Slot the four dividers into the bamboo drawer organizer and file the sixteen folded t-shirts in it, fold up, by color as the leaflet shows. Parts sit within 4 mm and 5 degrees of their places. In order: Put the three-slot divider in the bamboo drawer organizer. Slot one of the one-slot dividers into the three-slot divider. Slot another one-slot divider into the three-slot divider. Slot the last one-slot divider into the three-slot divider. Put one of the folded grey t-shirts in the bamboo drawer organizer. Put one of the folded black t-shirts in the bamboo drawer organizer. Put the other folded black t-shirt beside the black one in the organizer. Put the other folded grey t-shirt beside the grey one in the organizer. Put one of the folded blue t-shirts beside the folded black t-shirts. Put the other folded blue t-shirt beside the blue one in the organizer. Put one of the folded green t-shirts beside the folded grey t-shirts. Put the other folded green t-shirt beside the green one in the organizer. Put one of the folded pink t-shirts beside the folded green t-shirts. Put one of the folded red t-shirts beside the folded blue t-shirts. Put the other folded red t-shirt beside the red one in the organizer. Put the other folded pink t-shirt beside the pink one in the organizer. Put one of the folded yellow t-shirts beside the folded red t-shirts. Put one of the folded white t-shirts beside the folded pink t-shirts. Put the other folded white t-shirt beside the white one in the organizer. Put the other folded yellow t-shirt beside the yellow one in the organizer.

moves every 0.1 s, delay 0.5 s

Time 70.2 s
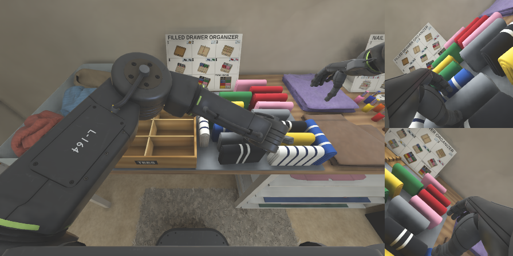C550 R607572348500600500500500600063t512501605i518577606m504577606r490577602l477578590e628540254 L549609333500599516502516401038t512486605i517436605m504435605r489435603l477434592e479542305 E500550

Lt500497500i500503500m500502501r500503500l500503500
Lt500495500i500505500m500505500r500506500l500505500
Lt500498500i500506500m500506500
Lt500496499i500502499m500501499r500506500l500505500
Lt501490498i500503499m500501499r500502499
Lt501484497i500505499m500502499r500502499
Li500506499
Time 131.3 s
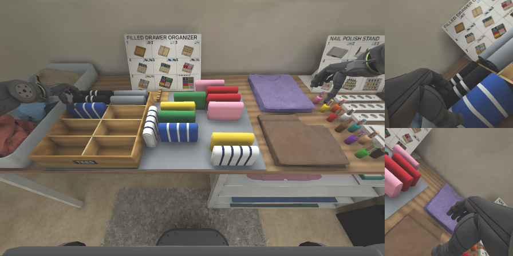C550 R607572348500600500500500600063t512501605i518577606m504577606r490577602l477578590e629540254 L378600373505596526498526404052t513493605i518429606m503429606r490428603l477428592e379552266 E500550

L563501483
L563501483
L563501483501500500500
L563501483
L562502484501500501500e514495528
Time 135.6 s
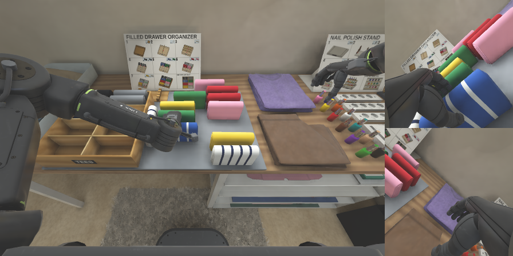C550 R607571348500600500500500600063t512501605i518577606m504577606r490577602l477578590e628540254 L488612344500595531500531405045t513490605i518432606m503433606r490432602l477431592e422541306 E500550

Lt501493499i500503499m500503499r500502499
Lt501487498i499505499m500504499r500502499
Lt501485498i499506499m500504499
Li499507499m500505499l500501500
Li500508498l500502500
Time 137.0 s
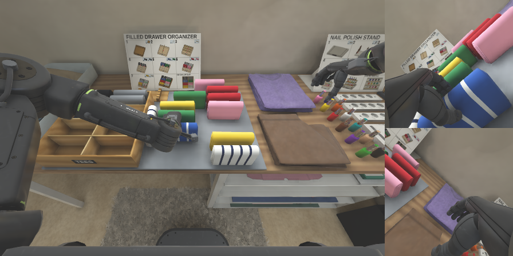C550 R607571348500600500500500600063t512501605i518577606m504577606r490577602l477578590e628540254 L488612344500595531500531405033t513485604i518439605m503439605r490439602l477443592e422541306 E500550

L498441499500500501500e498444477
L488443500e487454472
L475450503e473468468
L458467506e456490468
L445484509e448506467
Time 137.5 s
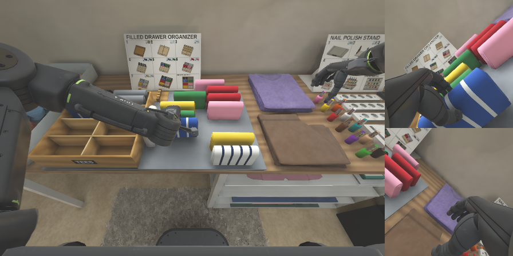C550 R607572348500600500500500600063t512501605i518577606m504577606r490577602l477578590e629540253 L488603344500595531500531405033t513485604i518439605m503439605r490439602l477443592e421534304 E500550

L438496510e447515466
L437500510500500500500e448523464
L438501510t499486497i500507499e451530463
L437501510e456533462
L437501510499500500500e462534462
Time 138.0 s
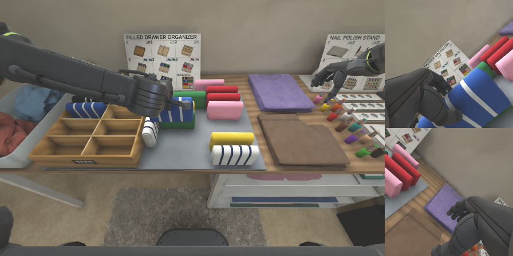C550 R607572348500600500500500600063t512501605i518577606m504577606r490577602l477578590e628540254 L481579346500595531500531405033t513485604i518439605m503439605r490439602l477443592e412517292 E500550

L437500510e469531463
L436500510e475526464
L437500510
L437500510
L438500510500499500500
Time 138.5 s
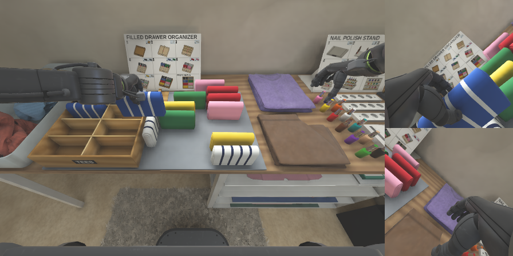C550 R607572348500600500500500600063t512501605i518577606m504577606r490577602l477578590e629540254 L454578351500595531500531405033t513485604i518439605m503439605r490439602l477443592e390528276 E500550

L438500510
L438500510
L437500510
L438500510
L441501509
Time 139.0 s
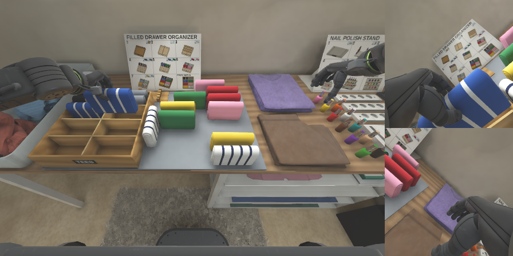C550 R607572348500600500500500600063t512501605i518577606m504577606r490577602l477578590e629540254 L426578356500596530499530404033t513485604i518439605m503439605r490439602l477443592e378540261 E500550

L446502508
L461507506
L477512503
L491511501
hold
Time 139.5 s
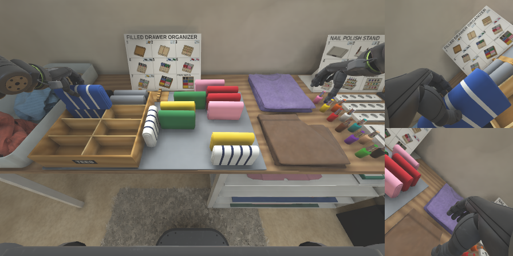C550 R607572349500600500500500600063t512501605i518577606m504577606r490577602l477578590e629540254 L398578361501596529500529404033t513485604i518439605m503439605r490439602l477443592e376546253 E500550

hold
hold
hold
hold
L501499499
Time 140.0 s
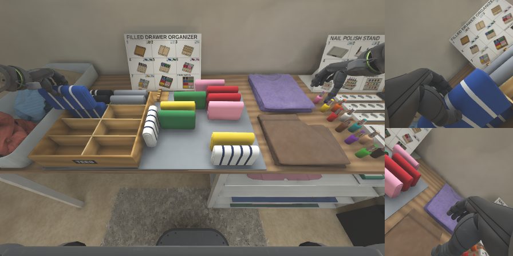C550 R607572348500600500500500600063t512501605i518577606m504577606r490577602l477578590e629540254 L382582363501596529500529404033t512485604i518439605m503439605r490439602l477443592e376547254 E500550

L502499499
hold
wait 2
L500508499
L500516499
L500527499
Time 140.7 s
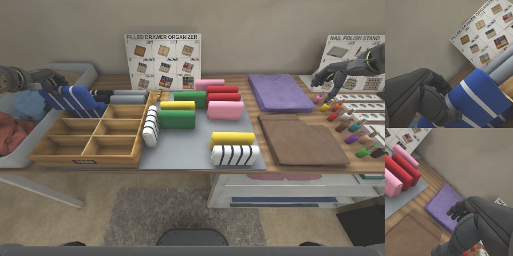C550 R607572348500600500500500600063t512501605i518577606m504577606r490577602l477578590e629540254 L382582364500596530500530404033t512485604i518439605m503439605r490439602l477443592e376547254 E500550

L501533499
L501537499
L501539499
L500541499
L500541498
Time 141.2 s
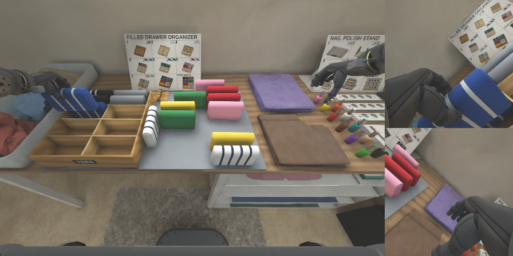C550 R607572349500600500500500600063t512501605i518577606m504577606r490577602l477578590e629540254 L382585364500596529500529404033t512485604i518439605m503439605r490439602l477443592e376547254 E500550

L500534498
L501525498
L501514499
hold
hold
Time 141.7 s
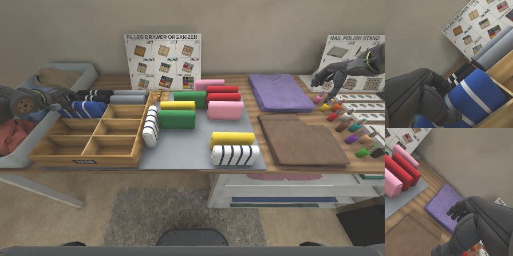C550 R607572349500600500500500600063t512501605i518577606m504577606r490577602l477578590e629540254 L382602364500596529500529404033t513485604i518439605m503439605r490439602l477443592e376550256 E500550

hold
L500501499t500489498i500505499r500501500
L500500499t500496500i500502500m500501500
L500497498t500501500i500499500m500499500r500499500l500499500
L500494498t500501500i500499500m500498500r500499500l500498500
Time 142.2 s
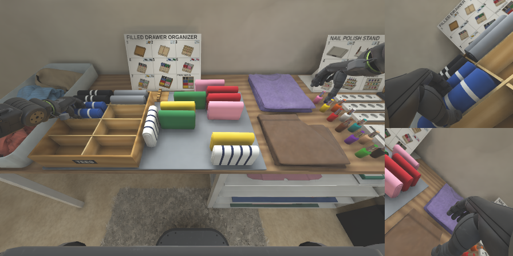C550 R607572349500600500500500600063t512501605i518577606m504577606r490577602l477578590e629540254 L382610364500596530500530404033t512485604i518439605m503439605r490439602l477443592e377552258 E500550

L501487498t500501500i500498500m500498500r500498500l500497500
L502480498t500502500i500497500m500497500r500497500l500497500
L506469498t500506500i500493500m500493500r500492500l500490500
L513461499t500510500i500488500m500489500r500488500l500483500
L530468499499501500500t500510500i500488500m500488500r500488500l500484499
L548482499
L560493499498501500500l500497499
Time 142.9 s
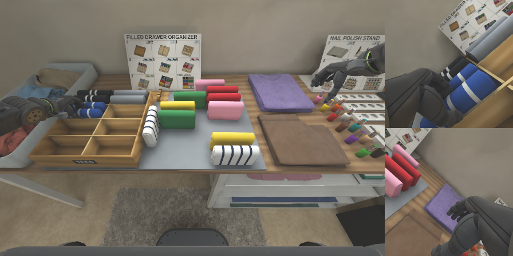C550 R607572348500600500500500600063t512501605i518577606m504577606r490577602l477578590e629540254 L382608363500596529500529404036t512487604i518438605m503437605r490438602l477441592e376551257 E500550

L564499499
L564500499498500500500
L564501499e510490526
L564501499e513489530
L565501499499501500500e516488533
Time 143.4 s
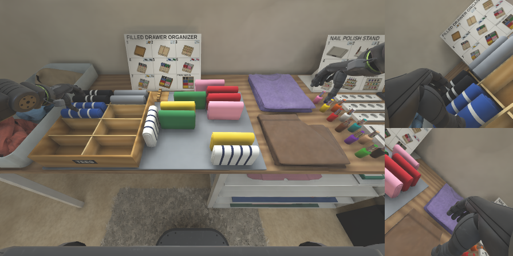C550 R607572349500600500500500600063t512501605i518577606m504577606r490577602l477578590e629540254 L391595363500596529500529404061t512497605i518424606m503424605r490424602l477423591e376550256 E500550

L564501499498501500500
L564501499
L564501498498501500500
L564501498e532491541
L564501498e535490540
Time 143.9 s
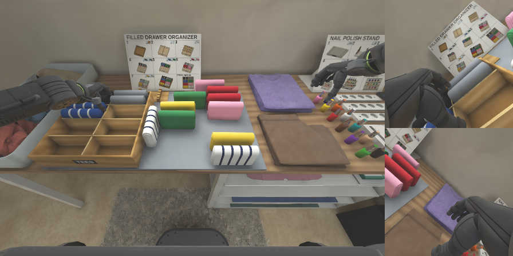C550 R607572349500600500500500600063t512501605i518577606m504577606r490577602l477578590e629540254 L420595363500596527500527404063t512499605i518423605m503423605r490423602l477422591e380547266 E500550

L564500498499500499500e538492539
L563501498498500499500e543493538
L562502498e544495535
L559505499499501500500e546497532
L552510499499501500500e543501527
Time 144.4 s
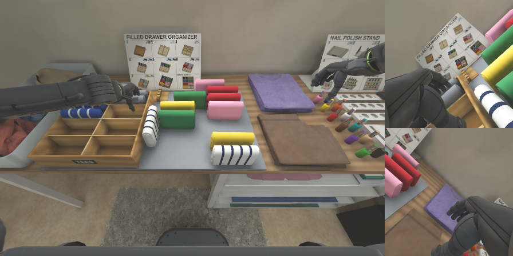C550 R607572348500600500500500600063t512501605i518577606m504577606r490577602l477578590e629540254 L448595363500597524499524403063t512499605i518423605m503423605r490423602l477422591e390543283 E500550

L535516498
L518519498
L505515498
hold
hold
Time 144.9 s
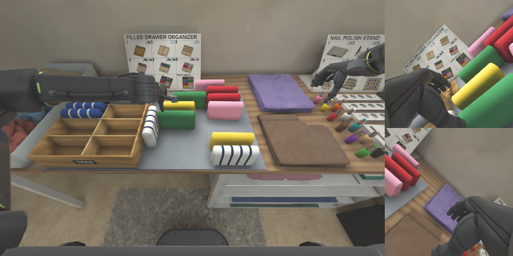C550 R607572348500600500500500600063t512501605i518577606m504577606r490577602l477578590e629540254 L476595363500598522499522402063t512499605i518423605m503423605r490423602l477422591e408541299 E500550

hold
hold
hold
hold
L497501500
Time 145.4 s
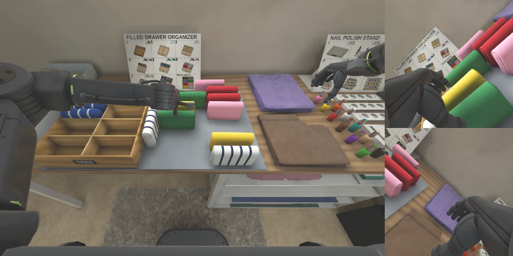C550 R607572348500600500500500600063t512501605i518577606m504577606r490577602l477578590e629540254 L486601362500598521498521402063t512499605i518423605m503423605r490423602l477422591e416544304 E500550

hold
hold
hold
hold
L499506499t500495500i500505500m500505500r500504500l500505501
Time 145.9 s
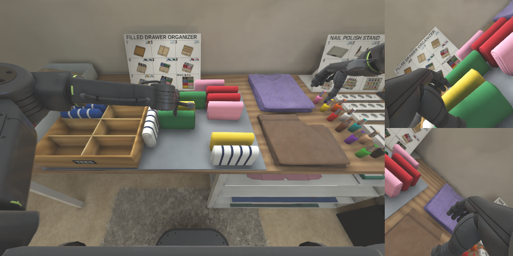C550 R607572348500600500500500600063t512501605i518577606m504577606r490577602l477578590e629540254 L486601362500598521498521402063t512499605i518423605m503423605r490423602l477422591e416544304 E500550

L499512499
L499520499t500495500m500505500r500504500
L499525499t500495500i500504500m500505500r500504500l500506500
L499525499t500496500i500505500m500505500r500505500
L500520499t500496500m500505500r500505500l500505500e503508502
L500512498t500496500i500505500m500505500r500505500l499505500e504503502
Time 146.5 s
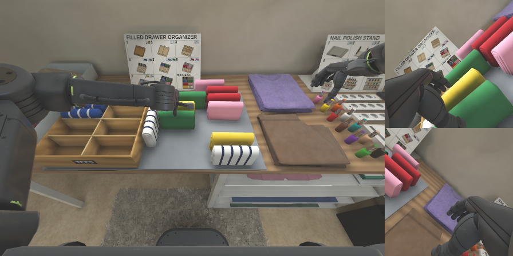C550 R607572348500600500500500600063t512501605i518577606m504577606r490577602l477578590e628540254 L486602363500598521498521402059t512497605i518426605m503425605r490425602l477425591e416544304 E500550

Lt500496500i500505500m500505500r500505500l499505500e502498501
Lt500496500i500505500m500505500r500505500l500505500
Lt500496500i500505500m500505500r500505500l500506500
Lt500496500i500506500m500505500r500505500l500506500
Lt500495500i500501500m500499500r500506500l500505500
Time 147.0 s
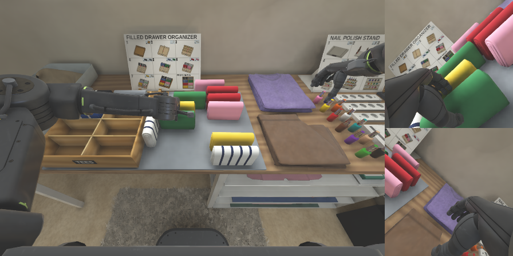C550 R607572348500600500500500600063t512501605i518577606m504577606r490577602l477578590e629540253 L486612363500598521498521402045t512490605i518432605m503433605r490432602l477432592e417550305 E500550

Li500502499m500501499r500505500l500501500
Lt501490498i500504499m500502499r500502499
Lt501486497i499507498m500504499r500503499
hold
Lt501486497i499508498m500505499r500503499l500501500
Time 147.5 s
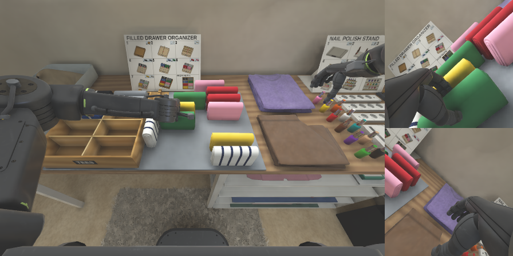C550 R607573348500600500500500600063t512501605i518577606m504577606r490577602l477578590e629540254 L486613362500598521498521402035t512486605i518439606m503439606r490439603l477441592e417551305 E500550

Li500508499
hold
L498500500l500501500
L499493500
L499484499
L499468499
L499455498e496473495
L500445498e496466493
L498441499
L490442501
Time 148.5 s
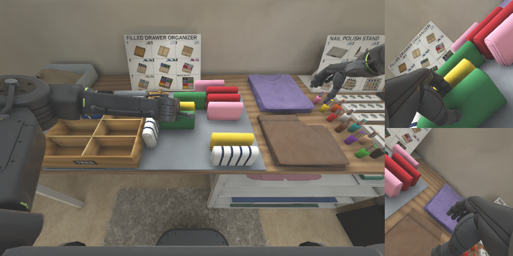C550 R607573348500600500500500600063t512501605i518577606m504577606r490577602l477578590e629540253 L486612362500598521498521402033t513485604i518439605m503439605r489440602l477443592e417550305 E500550

L479449503t499486497r500501500
L463465505
L449482508500499500500e468494477
L440494510e465500474
L438499511
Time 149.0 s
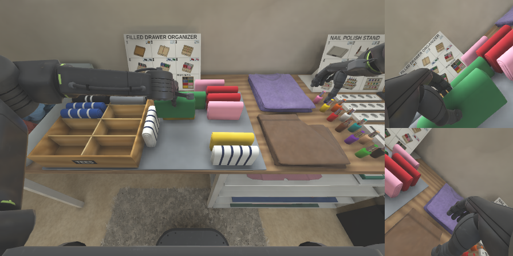C550 R607572348500600500500500600063t512501605i518577606m504577606r490577602l477578590e628540254 L485587363500598521498521402033t513485604i518439605m503439605r489440602l477443592e414537302 E500550

L438500510
L438501510
L438501510e475507475
L438500510e479504476
L441500510501499501500
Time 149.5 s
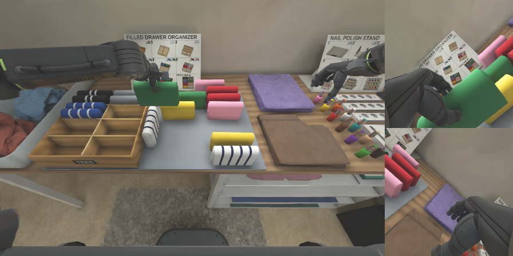C550 R607572348500600500500500600063t512501605i518577606m504577606r490577602l477578590e629540254 L467578366500598521499521402033t512485604i518439605m503439605r489439602l477443592e404534294 E500550

L447502508
L462508506
L478513503
L491512501
L497506499
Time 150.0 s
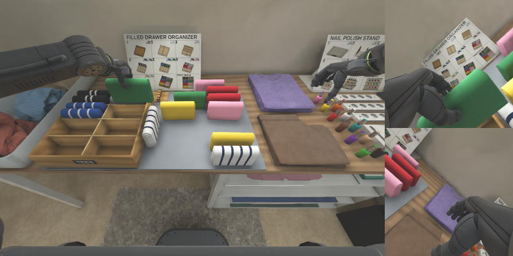C550 R607572348500600500500500600063t512501605i518577606m504577606r490577602l477578590e629540254 L439578371500598521499521402033t512485604i518439605m503439605r489439602l477443592e391538282 E500550

hold
hold
hold
hold
hold
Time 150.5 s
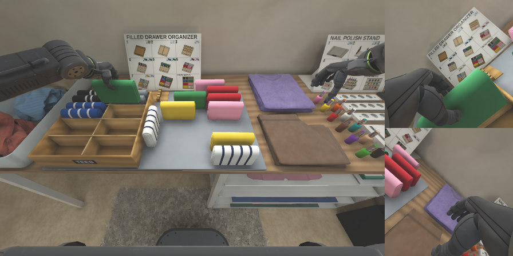C550 R607572348500600500500500600063t512501605i518577606m504577606r490577602l477578590e629540254 L426582374499598521499521402033t512485604i518439605m503439605r489439602l477443592e386541277 E500550

L501500499
hold
L501500499
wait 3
L500507497501500499500
L500515495501501499500
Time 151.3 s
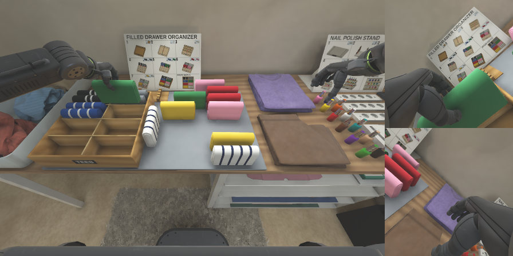C550 R607572348500600500500500600063t512501605i518577606m504577606r490577602l477578590e629540254 L427582374499598522499522402033t512485604i518439605m503439605r489439602l477443592e386541277 E500550

L500526494502501499500m500504499r501503499
L500535495502501499500
L500542498
L500545501e503512507
L500543503e505510509
L500539503
L500531501
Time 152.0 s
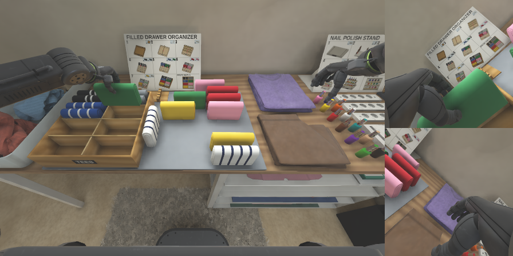C550 R607572348500600500500500600063t512501605i518577606m504577606r490577602l477578590e629540254 L427586373500597523499523403033t512485604i518439605m503439605r489439602l477443592e385543276 E500550

L500522500r500501500
L500512499
L500505498
hold
hold
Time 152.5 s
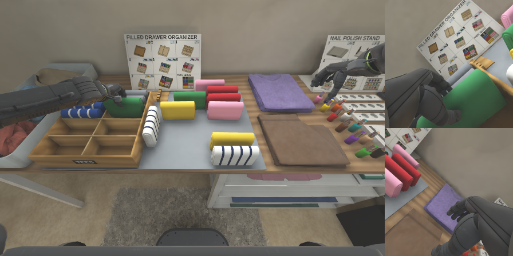C550 R607572348500600500500500600063t512501605i518577606m504577606r490577602l477578590e629540254 L427605374501597524498524403033t512485604i518439605m503439605r490440602l477443592e386550279 E500550

hold
Lt500489498i500506499m500503499
L500499499t500496500i500502500m500501500r500501500
L500497498t500501500i500499500m500499500r500499500l500499500
L500494498t500501500i500499500m500499500r500498500l500498500
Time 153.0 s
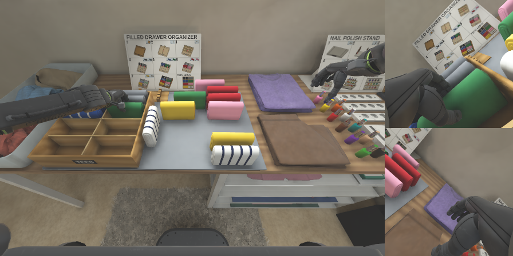C550 R607572348500600500500500600063t512501605i518577606m504577606r490577602l477578590e629540254 L427610374501597524498524403033t512485604i518439605m503439605r490439602l477443592e387552280 E500550

L500488498t500501500i500498500m500498500r500497500l500497500
L500481499t500502500i500497500m500497500r500497500l500497500
L503471500t500506500i500493500m500494500r500493500l500492500
L510463502t500510500i500489500m500489500r500489500l500486500
L527469507501500500500t500510500i500488500m500488500r500488500l500483499e512485515
L543481512501499500500e522487527
L554493516502499500500e530491535
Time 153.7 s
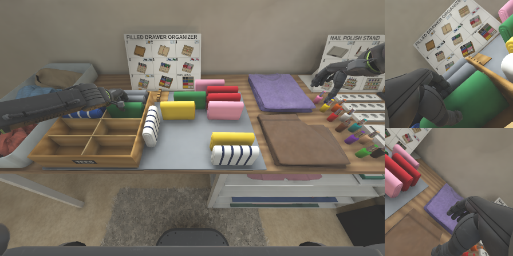C550 R607572348500600500500500600063t512501605i518577606m504577606r490577602l477578590e629540254 L427608373501597524498524403036t512486604i518438606m503438605r490437602l477441592e387551279 E500550

L558499517502499500500
L559501517
L559500516502499500500
L558500516e544499533
L558501516503499500500e546499530
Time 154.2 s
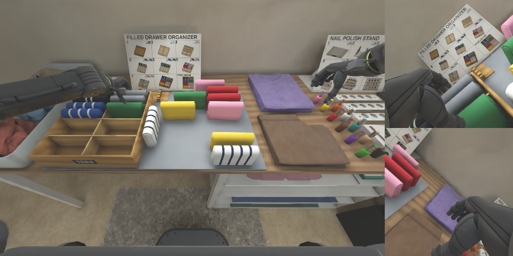C550 R607572348500600500500500600063t512501605i518577606m504577606r490577602l477578590e629540254 L435595376501597525499525403060t512497604i518424606m503424605r490424602l477423591e390546283 E500550

L558501517e549501528
L558501517503500500500e551503525
L558500516503500500500e555503523
L557501516e557503519
L553505515502499500500
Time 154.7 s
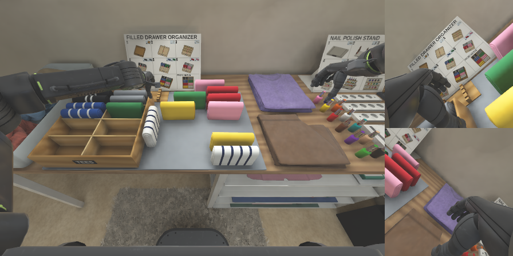C550 R607572348500600500500500600063t512501605i518577606m504577606r490577602l477578590e629540254 L461595384500596526500526404063t512498604i518423606m503423605r490423602l477422591e406546298 E500550

L546511513502499500500
L531517508
L515518504
L503514501
hold
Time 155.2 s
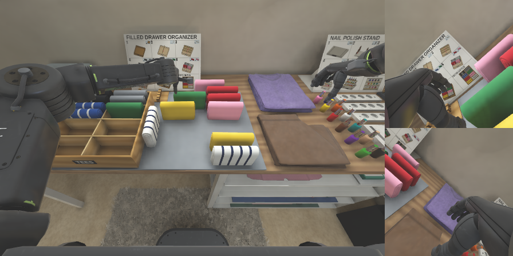C550 R607572348500600500500500600063t512501605i518577606m504577606r490577602l477578590e629540253 L487595392500596529501529404063t512498604i518423606m503423605r490423602l477422591e429547309 E500550

hold
hold
hold
hold
hold
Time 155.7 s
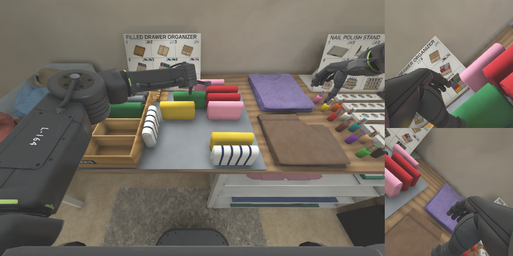C550 R607572348500600500500500600063t512501605i518577606m504577606r490577602l477578590e628540253 L500601396499595530502530405063t512498604i518423606m503423605r490423602l477422591e443552312 E500550

L497500499
hold
hold
hold
L499506499t501497500i500502500m501503500r500502500l500502501
L499512499t501494500i500504500m501505500r500504500l500505501
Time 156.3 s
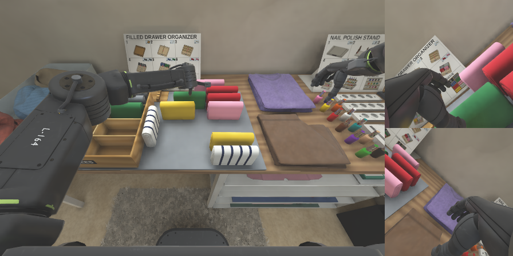C550 R607572348500600500500500600063t512501605i518577606m504577606r490577602l477578590e628540253 L500601396499595531502531405063t512498604i518423606m503423605r490423602l477422591e443552312 E500550

L500521499r500504500
L500525499t500495500i500504500m500505500r500505500l500506500
L499525499t500495500i500504500m500505500r500505500l500505500
L499519499t500495500i500504500m500505500r500505500l500505500
L499511498t500495500i500504500m500505500r500505500l500505500
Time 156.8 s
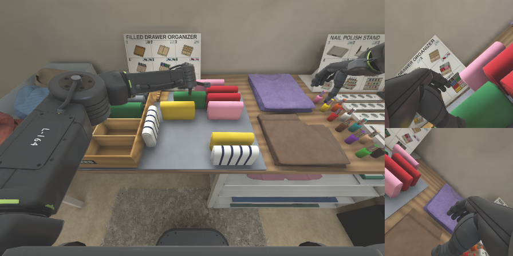C550 R607572348500600500500500600063t512501605i518577606m504577606r490577602l477578590e628540253 L499602396499595531502531405060t512497604i518424606m503424605r490424602l477423591e443553312 E500550

Lt500496500i500505500m500505500r500505500l500505500
L499502498t500496500i500505500m500505500r500505500l500505500
L499501499t500496500i500505500m500505500r500505500l500505500e502497500
Lt500496500i500506500m499500500r500505500l500505500e502497500
Lt500501500i500506500r500503500l500505500
